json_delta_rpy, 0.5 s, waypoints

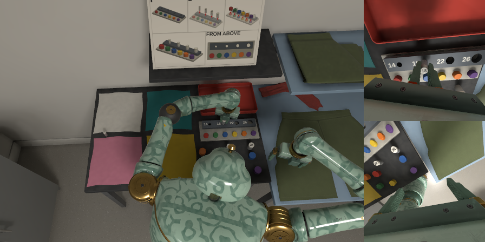R 390 -268 220, 0 0 -100, 0 -100 0, 110. L 601 1 57, -1 0 -100, 0 -100 0, 17. Base. Camera -35 61 1197, 45 12 -89, 26 -96 0

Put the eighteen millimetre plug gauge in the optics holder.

{"right": {"position": {"x": -0.1, "y": -0.1, "z": 0.2}}, "left": {"position": {"x": 0.0, "y": 0.0, "z": -10.0}, "rotation": {"roll": 0.3, "pitch": -0.7, "yaw": -0.2}, "grip": 0.00}, "base": {"forward": -0.5, "left": 0.7, "turn_left": 0.0}}
